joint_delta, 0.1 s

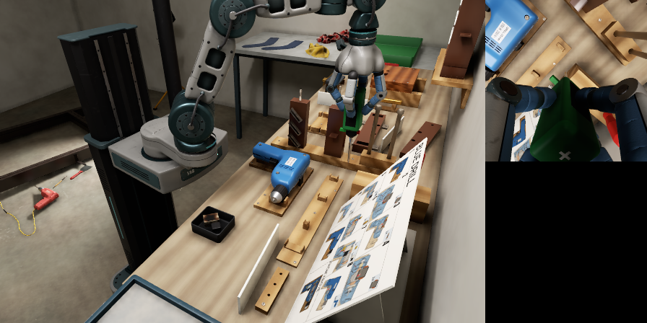R joints 8 -49 17 75 6 85 28, 542 241 270, 4 2 -100, 99 11 5, 34, tips 0 -27 156, 26 0 156, 0 26 157, -27 0 156. Torso joints 575. Base. Camera 802 -538 624, -53 65 -55, 79 61 -3

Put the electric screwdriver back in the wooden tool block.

R444605561420566501374485t500538475i448500455m500447452r553500454 B500500500
